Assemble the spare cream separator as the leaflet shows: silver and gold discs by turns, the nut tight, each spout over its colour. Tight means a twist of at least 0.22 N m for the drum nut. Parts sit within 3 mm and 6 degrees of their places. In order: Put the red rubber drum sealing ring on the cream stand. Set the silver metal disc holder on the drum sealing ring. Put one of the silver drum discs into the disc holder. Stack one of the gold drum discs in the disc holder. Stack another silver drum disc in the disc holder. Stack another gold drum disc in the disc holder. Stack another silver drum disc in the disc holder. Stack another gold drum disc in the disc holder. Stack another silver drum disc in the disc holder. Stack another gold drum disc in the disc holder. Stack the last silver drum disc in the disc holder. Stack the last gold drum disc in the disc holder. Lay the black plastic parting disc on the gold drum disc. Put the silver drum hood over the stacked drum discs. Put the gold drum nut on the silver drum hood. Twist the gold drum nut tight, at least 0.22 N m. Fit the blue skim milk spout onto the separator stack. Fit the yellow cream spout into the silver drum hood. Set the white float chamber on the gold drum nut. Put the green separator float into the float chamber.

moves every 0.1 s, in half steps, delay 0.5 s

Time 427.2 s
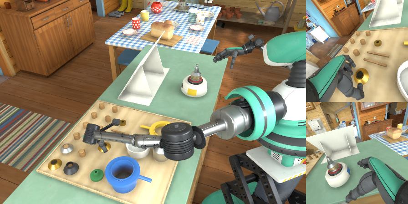C539 R603681563444565449431497572096t515488623i521606624m504606625r487607622l472604602e705677514 L444707430518598510550500413035t515488611i515419612m506457574r490460566l479461560e520639374

Lt499500501
Li499500501
hold
hold
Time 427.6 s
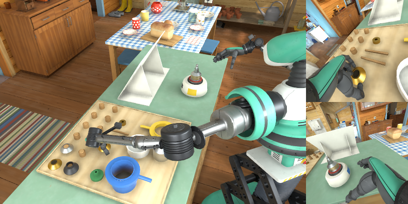C539 R603681563444565449431497572096t515488623i521606624m504606625r487607622l472604602e705677514 L446712431518598510550500413035t516488610i515419611m506457574r490460566l479461560e520640374

Lt501495496i501505496
hold
Li501505497
Lt499498500i500502500m500500501
Lt499493499i501507499m500500499r500500498l500500498
Lt499488498i501512497m500500497r500500497l501500497
Lt500486497i502514496
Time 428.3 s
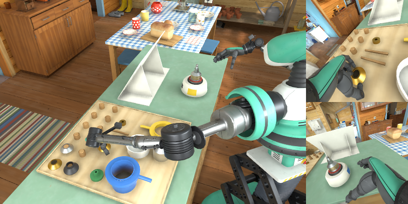C539 R603681563444565449431497572096t515488623i521606624m504606625r487607622l472604602e705677514 L446712431518598510550500413034t516487610i515420611m506457574r490460566l479461560e520640374

Lm500500497r500500497l501499497
Lm500500497r500500497
Lm500500497l500500498
Lm500500497r500500497l500500498
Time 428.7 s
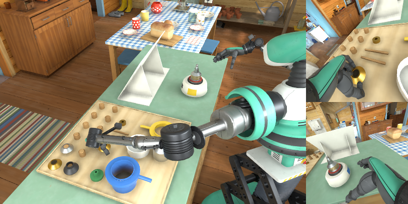C539 R603681563444565449431497572096t515488623i521606624m504606625r487607622l472604602e705677514 L445713431518598510550500413031t517485608i516421609m506456573r490460565l478461559e520640374

hold
Lm500500497r500499497l500499498
hold
hold
